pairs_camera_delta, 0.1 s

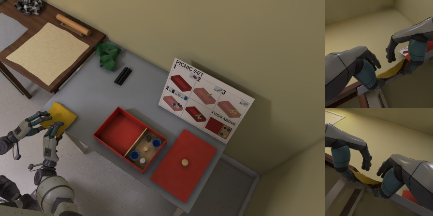R -537 109 1362, 20 -64 74, 10 -74 -67, 49, tips 22 22 153, 30 90 154, 6 91 155. L -607 68 1381, 74 -31 59, -32 62 72, 44, tips 22 -24 153, 30 -88 154, 6 -89 154. Base. Camera 1287, 1 -45 -90

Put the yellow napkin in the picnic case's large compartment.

R: position x=-1 y=+0 z=-8 grip=-7 thumb thumb_x=+0 thumb_y=+4 thumb_z=+0 index index_x=+0 index_y=-4 index_z=+0 middle middle_x=+0 middle_y=-5 middle_z=+0 | L: position x=-3 y=-1 z=-7 rotation rx=+0.0 ry=+0.0 rz=+0.0 grip=-8 thumb thumb_x=+0 thumb_y=-4 thumb_z=+0 index index_x=+0 index_y=+5 index_z=+0 middle middle_x=+0 middle_y=+5 middle_z=+0 | base forward=+0 left=+0 turn_left=+0.0
